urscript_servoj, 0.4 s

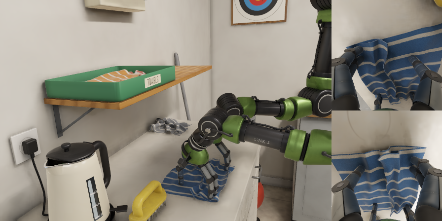R joints -39 0 99 -25 -68 -140, 445 16 17, -1 -1 -100, -100 -2 1, 102, tips 0 -60 146, 12 59 147, -12 59 147. L joints -3 -14 112 8 -60 167, 440 188 17, -1 1 -100, 97 -25 -1, 101, tips 0 60 145, 12 -59 147, -12 -59 146. Torso joints 760. Base. Camera 164 905 482, 44 -86 -26, -89 -44 -5
servoj([-0.6748, -0.0079, 1.7321, -0.4334, -1.1859, -2.4364]) # right
rq_move(49) # right
set_thumb([0.000, -0.060, 0.146]) # right
set_index([0.012, 0.059, 0.147]) # right
set_middle([-0.012, 0.059, 0.147]) # right
servoj([-0.0559, -0.2358, 1.9545, 0.1425, -1.0441, 2.9112]) # left
rq_move(50) # left
set_thumb([0.000, 0.060, 0.145]) # left
set_index([0.012, -0.059, 0.147]) # left
set_middle([-0.012, -0.059, 0.146]) # left
set_torso([0.760])
set_base([0.000, 0.000, 0.0000])

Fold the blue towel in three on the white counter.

servoj([-0.6651, 0.0051, 1.7129, -0.4302, -1.1767, -2.4425]) # right
rq_move(0) # right
set_thumb([0.000, -0.079, 0.144]) # right
set_index([0.012, 0.070, 0.148]) # right
set_middle([-0.012, 0.076, 0.146]) # right
servoj([-0.0608, -0.2208, 1.9365, 0.1403, -1.0385, 2.9157]) # left
rq_move(0) # left
set_thumb([0.000, 0.072, 0.146]) # left
set_index([0.012, -0.079, 0.146]) # left
set_middle([-0.012, -0.073, 0.147]) # left
set_base([0.000, 0.000, 0.0001])
